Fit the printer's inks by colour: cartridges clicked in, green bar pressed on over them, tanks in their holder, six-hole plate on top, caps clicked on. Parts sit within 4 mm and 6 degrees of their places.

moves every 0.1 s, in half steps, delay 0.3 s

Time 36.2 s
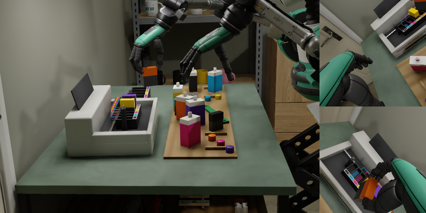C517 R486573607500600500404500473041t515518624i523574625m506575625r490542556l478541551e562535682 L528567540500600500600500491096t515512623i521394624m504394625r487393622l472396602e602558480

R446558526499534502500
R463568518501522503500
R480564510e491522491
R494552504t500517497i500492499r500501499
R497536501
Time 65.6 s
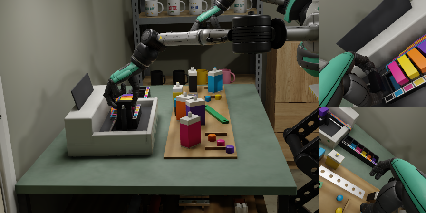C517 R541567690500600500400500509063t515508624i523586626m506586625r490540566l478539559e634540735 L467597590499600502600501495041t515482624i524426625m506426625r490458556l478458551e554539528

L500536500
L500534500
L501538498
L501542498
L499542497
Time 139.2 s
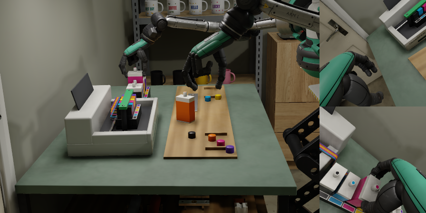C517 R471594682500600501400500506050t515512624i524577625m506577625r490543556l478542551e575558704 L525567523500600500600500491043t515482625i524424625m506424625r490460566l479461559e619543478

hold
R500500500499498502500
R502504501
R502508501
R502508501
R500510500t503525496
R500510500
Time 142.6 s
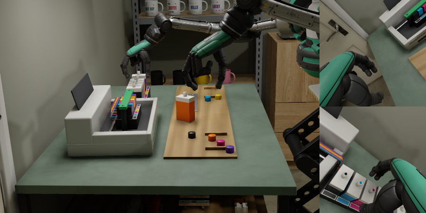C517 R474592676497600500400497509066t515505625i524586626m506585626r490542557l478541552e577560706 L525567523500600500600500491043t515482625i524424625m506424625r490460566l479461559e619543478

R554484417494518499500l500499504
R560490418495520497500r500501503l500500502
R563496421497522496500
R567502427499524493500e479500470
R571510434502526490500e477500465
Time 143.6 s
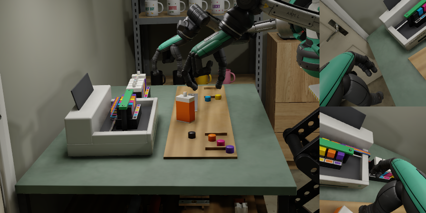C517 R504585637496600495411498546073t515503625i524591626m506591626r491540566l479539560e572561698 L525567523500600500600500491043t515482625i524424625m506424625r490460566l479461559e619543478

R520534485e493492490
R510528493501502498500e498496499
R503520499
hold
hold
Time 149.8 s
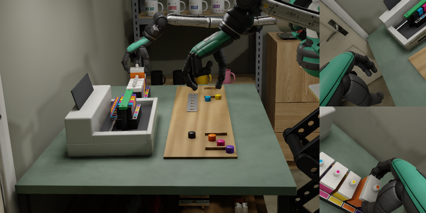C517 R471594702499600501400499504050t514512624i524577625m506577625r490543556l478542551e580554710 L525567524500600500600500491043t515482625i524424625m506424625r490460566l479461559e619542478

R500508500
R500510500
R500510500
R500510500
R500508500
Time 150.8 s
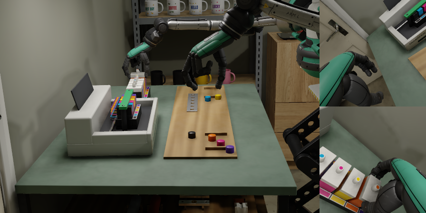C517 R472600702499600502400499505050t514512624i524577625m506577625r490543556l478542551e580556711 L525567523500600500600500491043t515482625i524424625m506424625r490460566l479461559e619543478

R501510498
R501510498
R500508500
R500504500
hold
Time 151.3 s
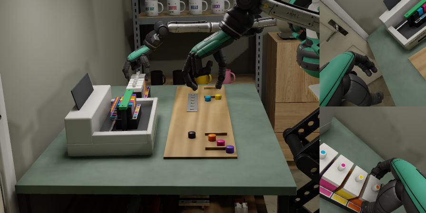C517 R472603702499600502400499505050t514512624i524577625m506577625r490543556l478542551e580557711 L525567523500600500600500491043t515482625i524424625m506424625r490460566l479461559e619543478

hold
R502502501t502519498i499491499m500490498
R502500501t501506500i500497500m500497500
R502498501t500499500i500501500m500501500
R501494498t500499500i500501500m500501500
R503476499t500498500i500502500m500502500
R508454497t500498500i500502500m500502500
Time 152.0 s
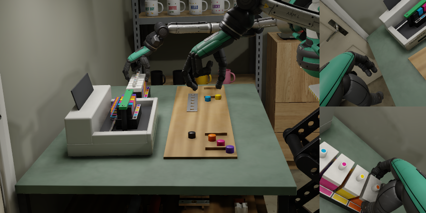C517 R472604702499600502400499505052t514511624i524578625m506578626r490543556l478542551e581557710 L525567523500600500600500491043t515482625i524424625m506424625r490460566l479461559e619543478

R530436488t500495500i500506500m500507500r500499501l500499501
R553432476503500499500t500492500i500510500m500511500r500499502
R573442470503502499500t501495500i500509500m500509499r500498506l500499504
R585456464503502499500r500499504l501499503e556480546
R590468463504502497500l501499506
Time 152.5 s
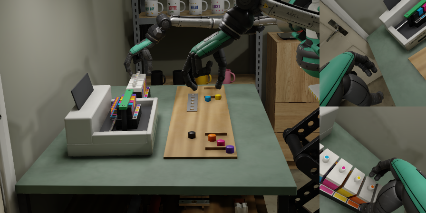C517 R476594700499600502400499505062t514506624i524583626m506584626r490542556l478541551e583555713 L525567523500600500600500491043t515482625i524424625m506424625r490460566l479461559e619543478

R593474462504502497500r501498503
R594484460504502497500r501498504l501500504
R594488460504502497500r500499503
R594494460504502497500
R593500462504502497500r500501501
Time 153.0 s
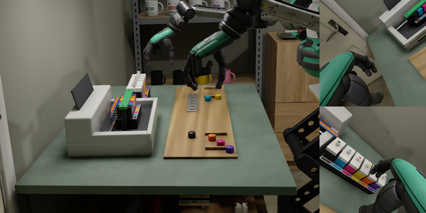C517 R498584691499600506400499507073t515503624i524591626m506591625r490540562l478539558e597551724 L525567523500600500600500491043t515482625i524424625m506424625r490460566l479461559e619542478

R582510465502502496500r500501501
R566514471502502496500r500501501
R544520481r500500501
R525520489
R511514494
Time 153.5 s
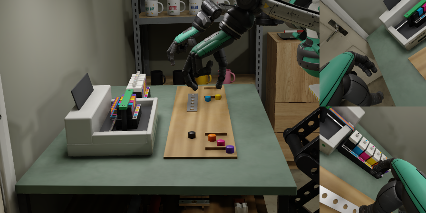C517 R521585682500600509400499509073t515503624i524591626m506591625r490540565l479540559e609549730 L525567523500600500600500491043t515482625i524424625m506424625r490460566l479461559e619542478

hold
R500500500
hold
hold
hold
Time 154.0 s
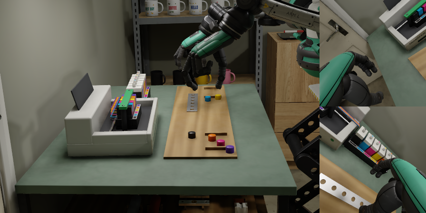C517 R526588680501600510400500509073t515503624i524591626m506591625r490540566l479540559e612550731 L525567523500600500600500491043t515482625i524424625m506424625r490460566l479461559e619542478

Ri500501500m500499500
Rt500497500i498505500m499488498
Rt500491500i495510500m499468484
Rt500487499i493512499m500457461
Rt500489498i494509498m501468456
Rm501486469
hold
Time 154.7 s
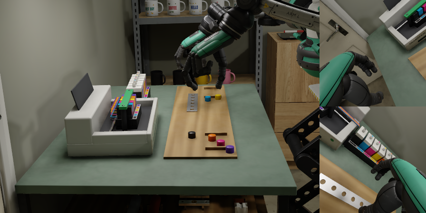C517 R525588680501600510400500509072t515499625i522597626m505576621r490540566l479540559e612550731 L525567523500600500600500491043t515482625i524424625m506424625r490460566l479461559e619542478

Rt500499500m500499495
Rm500500498
hold
hold
hold
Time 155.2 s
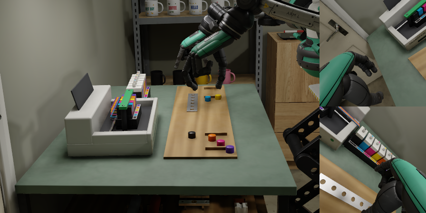C517 R525588680501600510400500509071t515488623i516605624m506543576r490540566l479540559e612550731 L525567523500600500600500491043t515482625i524424625m506424625r490460566l479461559e619542478

R500508500t500505501i499490501
R500522500t500511501i499484501
R500552500t500512501i500485497
R500578500t500511499i500487489e503512499
R502594501t500510494i501490485e503514499
R502592501t500512486i500497492
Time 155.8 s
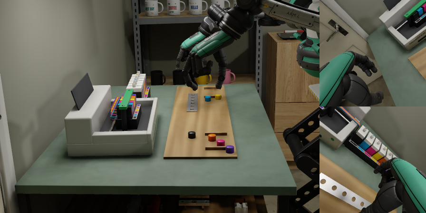C517 R525590680501600510400500509061t515493624i515595625m506543575r490540566l479540559e612550731 L525567523500600500600500491043t515482625i524424625m506424625r490460566l479461559e619542478

R501582498t501510487i500499497
R501566498t500505499i500495498m500500499r500501499
R501548498t499499501i500498497m501500500r500501500
R500532500t499500498i500500501m501500500
R502516501t500507495i500497501m500500498r500500499l500500499
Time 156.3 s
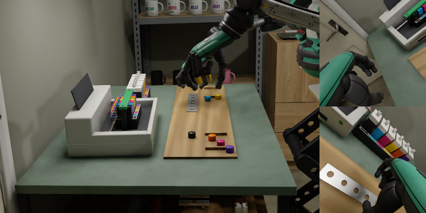C517 R525612680501600510400500509034t516513613i515581612m506543575r490540566l479540559e612555731 L525567523500600500600500491043t515482625i524424625m506424625r490460566l479461559e619543478

R502504501t500513495i501490499m500500497r500500497l500500497
Rt501514497i502487497m500500497
Rt501508498m500500497r500500497l501500498
Rt500490499i499510499m500500503r499500502l500500502
Rl500500502
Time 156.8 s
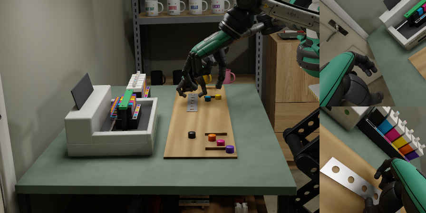C517 R525620680501600510400500509024t515520610i516574611m506544572r491540564l479540558e612557730 L525567523500600500600500491043t515482625i524424625m506424625r490460566l479461559e619543478

Ri499511500r500500502
Rr500500502l500500501
R498506499
R497518501
R496528503l500499501
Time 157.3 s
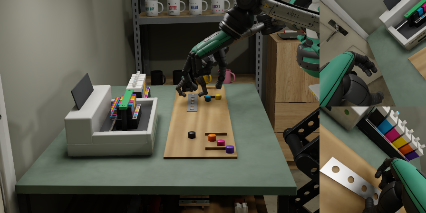C517 R525620680501600510400500509030t516516608i516579609m507543574r490540565l479540558e612557730 L525567523500600500600500491043t515482625i524424625m506424625r490460566l479461559e619543478

R499530502
R500526500
R501518498l501500500
R500508500
hold
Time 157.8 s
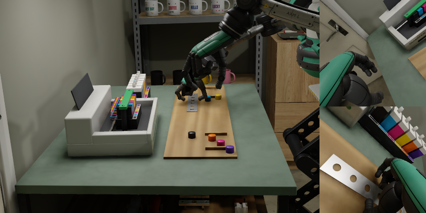C517 R525624680501600510400500509032t516515608i516580609m507544574r490540566l478539560e611559730 L525567523500600500600500491043t515482625i524424625m506424625r490460566l479461559e619543478

R500502500
hold
Ri499500501
Rt501504498i501495499
Rt501505498i501495499
hold
Rt500505500i500495500
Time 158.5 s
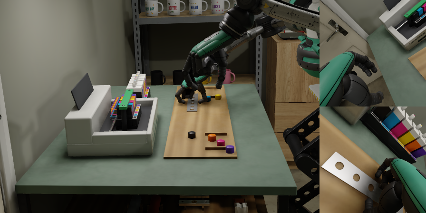C517 R525627680501600510400500509031t516515608i516579608m507544574r490540566l479539560e611560729 L525567523500600500600500491043t515482625i524424625m506424625r490460566l479461559e619543478

Ri500495500
Rt500501500i500495500
Rt500498500i500499500
Rt500502499i500497499m500500498r500500498l500500499
Rm500500497r500500497l500500498
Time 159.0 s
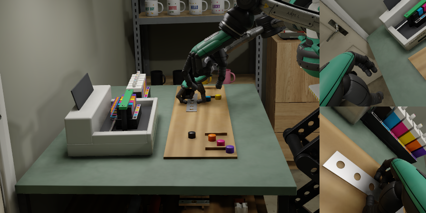C517 R525627680501600510400500509021t516521607i517572608m507544574r490540566l479539560e611560729 L525567523500600500600500491043t515482625i524424625m506424625r490460566l479461559e619543478

Rt500505499i500496499m500500497l500500497
Ri501495499m500500497r500500497
Rt501505498i501494498m500500497l501501498
Rt500506498i501493498m500500497r500501497l501501498
hold
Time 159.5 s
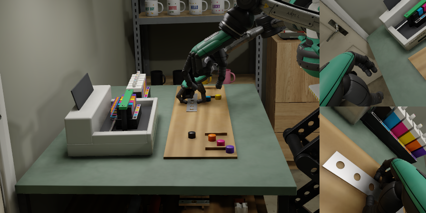C517 R525627680501600510400500509021t516521607i517571608m507544571r490540563l479539557e611560729 L525567523500600500600500491043t515482625i524424625m506424625r490460566l479461559e619543478

Rt500507498i501492498m500500497r500501498l500501498
Rt500508498i501491497r500501498
hold
Rt501509497i502490496m500501498r500501498l500501498
hold
Rt501510497i502489496m500501498r500501498l500501498
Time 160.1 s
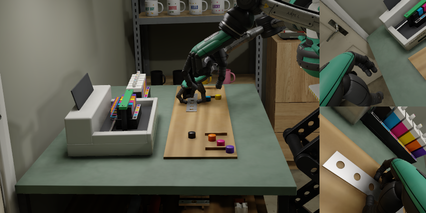C517 R525627680501600510400500509021t517521607i517571608m507544566r490542559l479541554e611560729 L525567523500600500600500491043t515482625i524424625m506424625r490460566l479461559e619543478

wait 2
R500496500
R500488500
R499478502
R500472500
R501468498
R499468497
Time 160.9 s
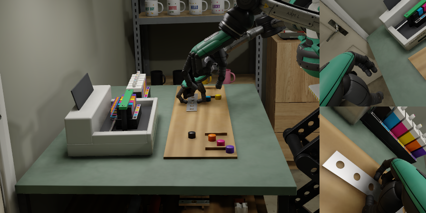C517 R525626680501600510400500509022t517521607i517571608m507545564r490543557l478542551e611559729 L525567523500600500600500491043t515482625i524424625m506424625r490460566l479461559e619543478

R500480500
hold
hold
hold
R488476501
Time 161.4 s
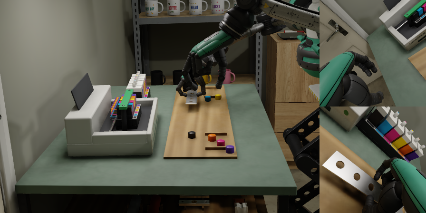C517 R525619680501600510400500509022t517521607i517571608m507545564r490543557l478542551e612557730 L525567523500600500600500491043t515482625i524424625m506424625r490460566l479461559e619543478

R475454502
R447438504500498500500e467486491
R423436504
R405438504503496499500
R401444505
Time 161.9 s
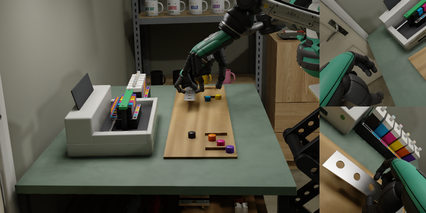C517 R522615680501600510400500509022t517521607i517571608m507545564r490543557l478542551e611557730 L525567524500600500600500491043t515482625i524424625m506424625r490460566l479461559e619543478

R399446508
R399450508499498502500
R395456507499496502500e429486449
R395462507e429482443
R406472507502498501500
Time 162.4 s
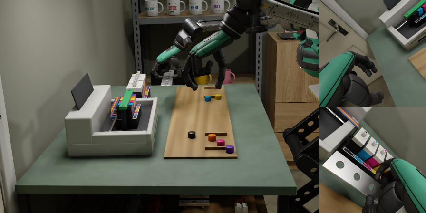C517 R499600681502599510400501507022t517521607i517571608m507545564r490543557l478542551e594555722 L525567523500600500600500491043t515482625i524424625m506424625r490460566l479461559e619543478

R425488505504498502500
R450504503
R474516503
R489516504
hold
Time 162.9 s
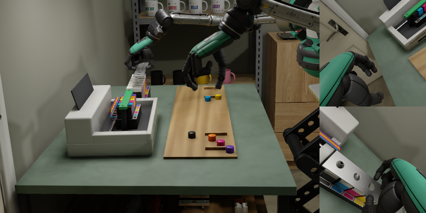C517 R475591682502599510400502504022t517521607i517571608m507545564r490543557l478542551e577552708 L525567523500600500600500491043t515482625i524424625m506424625r490460566l479461559e619542478

hold
hold
R502506501
R502516501499500502500
R502524501
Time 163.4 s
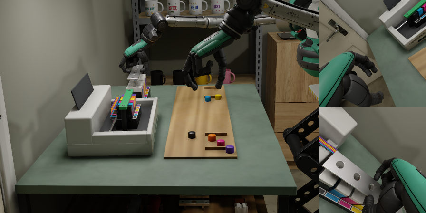C517 R471594683501599511400501504022t517521607i517571608m507545564r490543557l478542551e575553705 L525567523500600500600500491043t515482625i524424625m506424625r490460566l479461559e619542478

R502528501
R502530501
R500530500
R500518500
hold
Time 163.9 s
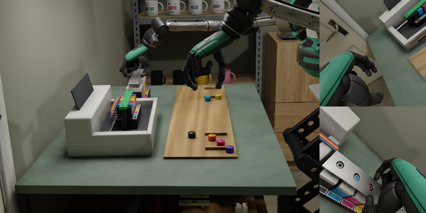C517 R471599683501599510400500504022t517521607i517571608m507545564r490543557l478542551e576555705 L525567524500600500600500491043t515482625i524424625m506424625r490460566l479461559e619542478

hold
Rt500505498i501495498 L499482493
R500500500t500500501i500499500 L498466481
R500498500t500499500i500501500 L495466458
R501494498t500498500i500502500 L494480438
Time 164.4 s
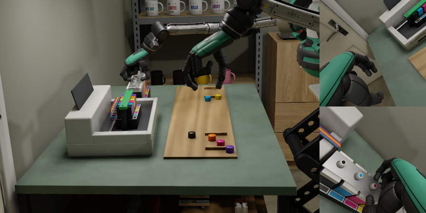C517 R471602683500599510400500504022t517521607i517571608m507545564r490543557l478542551e576557705 L525567523500600500600500491043t515482625i524424625m506424625r490460566l479461559e619542478

R504480491t500497500i500503500 L495502436
R511462481t499495500i499505500m500499502r500499502l500499501 L497522450
R527458455t499495501i499507501m500499505r500500503l500498503e506484511 L500530471
R544466430497500501500i499505501m500500506r500499504l501497504e508486515 L500526487
R551476414i499503501m500500506l501499505
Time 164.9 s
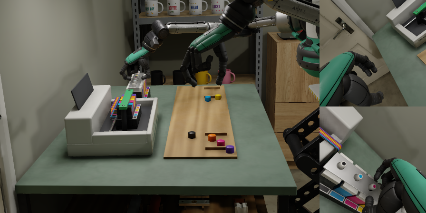C517 R472600682501599510400500504026t517518607i517573608m507545564r490543557l478542551e576556705 L524563511500600500600500491043t515482625i524424625m506424625r490460566l479461559e622542478

R552480412496500498500m500500505l500500503 L500504500
R554484408496500498500m500499504r500500502l500500503
R556486409496500498500
R555488411496500498500r500500502
R553488410r499500502l500500501e486496482
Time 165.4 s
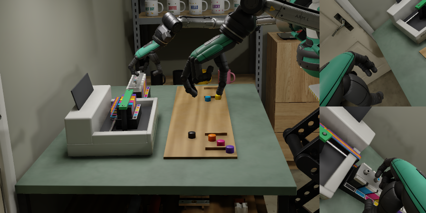C517 R483593663500600509400500504032t516514608i516579609m507544572r490541561l478540557e577554708 L524567508500600500600500491043t515482625i524424625m506424625r490460566l479461559e625543478

R553490410497500501500e481496478
R553492410497500501500r500500502e480498473
R555494411496500498500l501500501e478502468
R553492410496500498500r500499501e475500460
R553494410r500499501e475502455
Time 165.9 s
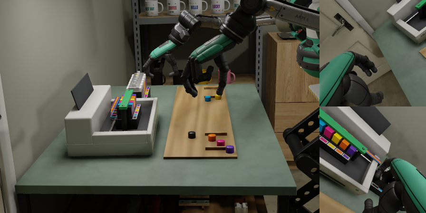C517 R498590639499600506400499504032t516514608i516579609m507543574r490541564l478539559e574554704 L524567508500600500600500491043t515482625i524424625m506424625r490460566l479461559e625543478

R553494410498500499500e473500450
R555496411496500500500
R555500411
R555500411
R553500410498500499500
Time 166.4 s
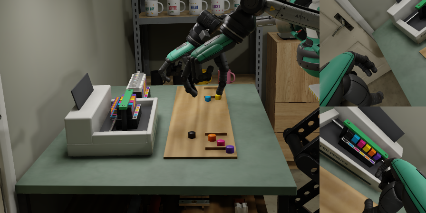C517 R512588616500600504400500505032t516514608i515579609m507543574r490540566l479539560e568554693 L524567508500600500600500491043t515482625i524424625m506424625r490460566l479461559e625543478

R553502410e480500429
R554506413496500500500e485500429
R546508424
R538510438
R527514457
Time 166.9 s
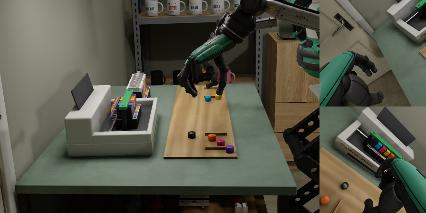C517 R526589592500600502400500505032t516514608i515579609m507543574r490540566l479539560e562555676 L524567508500600500600500491043t515482625i524424625m506424625r490460566l479461559e624543478

R517516473
R508510488
hold
hold
hold
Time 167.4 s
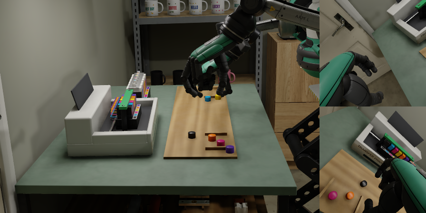C517 R534593580500600501400500505032t516514608i515579609m507543574r490540566l479539560e561557664 L524567508500600500600500491043t515482625i524424625m506424625r490460566l479461559e624543478

Rt500499504i499503505
Rt501492511i499511512
Rt502483515i499520514
Rt499478510i501518509
Rt499484504i501513502
hold
Rt499496499
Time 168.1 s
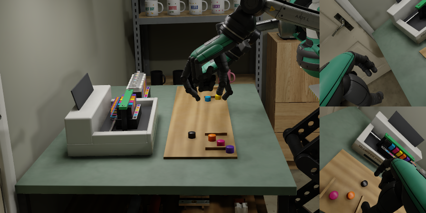C517 R534593580500600500400500505047t517505620i514593622m507543574r490540566l479539560e561557663 L524567508500600500600500491043t515482625i524424625m506424625r490460566l479461559e625543478

hold
R500500500t499506501i500497501
R500504500t499512502i500492502
R500514500t500516501i500489501
R500546500t500512500i500487500
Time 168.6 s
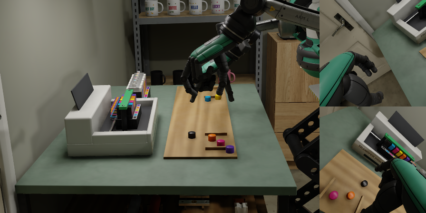C517 R534593580500600500400500505071t516489623i515606624m507543574r490540566l479539560e561557663 L524567508500600500600500491043t515482625i524424625m506424625r490460566l479461559e625543478

R500574500t500510500i500489500
R500580500t500511500i500488500e509532504
R500568500t500512500i500487500e507524503
R500550500t500505500i500489500e505518503
R502534501t500503500i500495500e504514502
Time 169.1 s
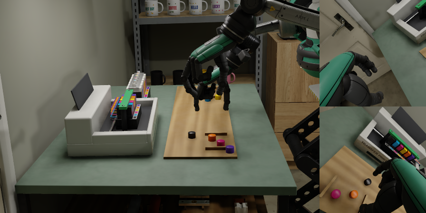C517 R534601580500600501400500505045t515506624i515590625m507543574r490540566l479539560e562561664 L524567508500600500600500491043t515482625i524424625m506424625r490460566l479461559e625543478

R500516500t500502500i500497500
hold
Ri500496500
Rt501507499i501491499m500500498r500500498l500500498
R500500500t500502500i500498500m499500500r500500499l500500499
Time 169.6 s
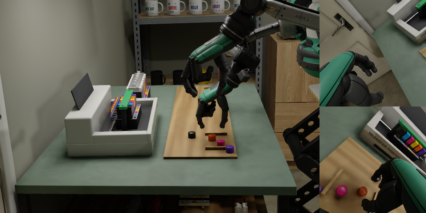C517 R534613580500600500400500505028t515517625i515576625m507543574r490540566l479539560e563566664 L524567508500600500600500491043t515482625i524424625m506424625r490460566l479461559e625543478

R500512500t500501500i500499500r500500501
R500526500498500499500t499503500i499497500r500500501l500500501
R500532500t500504500i500496500
R499528502t500505500i500496500
R502522501t500504500i500496500
